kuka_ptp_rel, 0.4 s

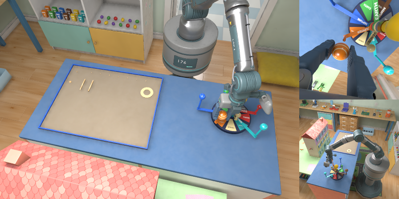R joints -21 40 84 0 57 11, 610 228 152, -1 0 -100, -17 98 0, 40. Torso joints 120. Base. Camera 1154 13 1009, -54 -14 -83, -22 97 -1

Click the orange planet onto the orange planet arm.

PTP_REL {A1 -0.44, A2 -2.11, A3 5.51, A4 -0.40, A5 -4.54, A6 0.69}
GRIP(31.4)
